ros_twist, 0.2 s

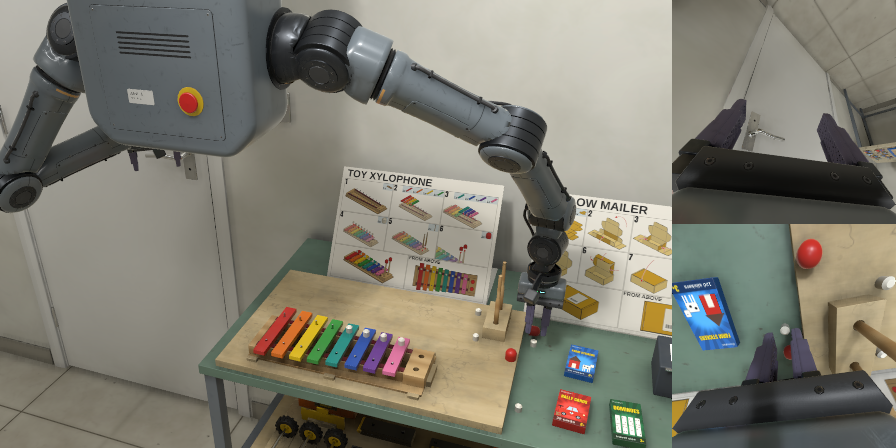R 309 -611 52, 0 0 -100, 0 100 0, 22. L 347 365 313, 39 27 -88, -57 82 1, 94. Base. Camera -972 -651 944, 83 33 -46, 36 -93 -3

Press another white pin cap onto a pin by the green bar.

right_twist: {linear: {x: 0.002, y: 0.000, z: -0.019}, angular: {x: 0.00, y: 0.00, z: 0.00}}
right_gripper: {position: 0.022}
left_twist: {linear: {x: 0.000, y: 0.000, z: 0.000}, angular: {x: 0.00, y: 0.00, z: 0.00}}
left_gripper: {position: 0.094}
cmd_vel: {linear: {x: 0.000, y: 0.000}, angular: {z: 0.00}}
